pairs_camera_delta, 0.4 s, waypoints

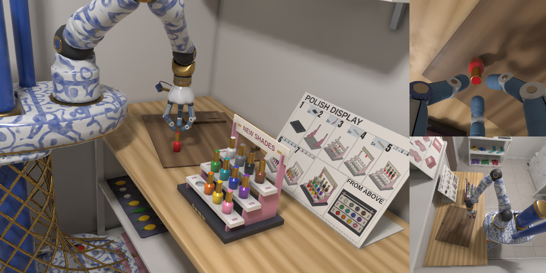R -88 -36 1289, -10 90 43, 86 -14 49, 25, tips 0 -21 146, 18 10 146, -17 10 146. Base. Camera 626, 10 -90 -42

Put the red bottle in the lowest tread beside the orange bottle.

position x=-4 y=+27 z=+10 rotation rx=+0.2 ry=+0.0 rz=-0.1 thumb thumb_x=+0 thumb_y=+0 thumb_z=+0 index index_x=+0 index_y=+0 index_z=+0 middle middle_x=+0 middle_y=+0 middle_z=+0 | base forward=+0 left=+0 turn_left=+0.0
